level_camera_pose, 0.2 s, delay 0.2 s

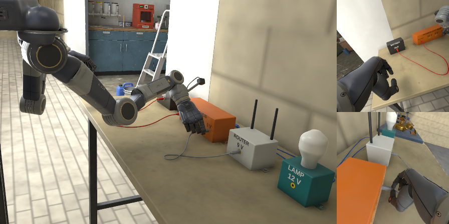R 160 468 1149, 38 92 10, 26 -1 -97, 0, tips 16 36 106, 19 54 109, 7 45 64, -10 42 57, -22 42 51. L -357 346 1469, 34 92 -20, -84 21 -50, 5, tips 18 -32 106, 18 -62 108, 6 -43 74, -10 -40 66, -21 -39 59. Base. Camera 499, 2 32 95, 100 -7 0
R540617537538592510526499403000t500500500i500500500m500500500r500500500l500500500 L411586617534592480416521450005t500500500i500500500m500500500r500500500l500500500 B500500500

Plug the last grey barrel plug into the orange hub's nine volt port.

R540617537538592510526499403006t502496500i499508499m500500507r500498507l500498506 Li500499500
